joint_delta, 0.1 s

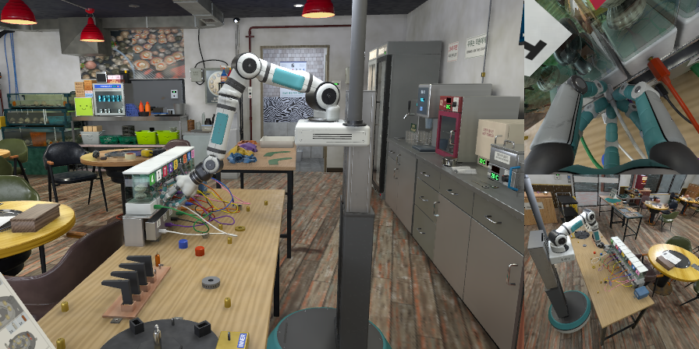R joints -26 64 101 -150 39 -10, 684 215 968, 79 3 -62, -62 -3 -79, 17, tips 0 -24 147, 13 -2 142, 7 11 143, -7 10 143, -12 -3 142. Torso joints 919. Base. Camera 93 1765 1418, 12 -97 -21, -99 -12 -1

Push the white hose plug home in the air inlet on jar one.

R501504491499507502485t500500500i484503490m490485488r511487489l516504491 B500500500
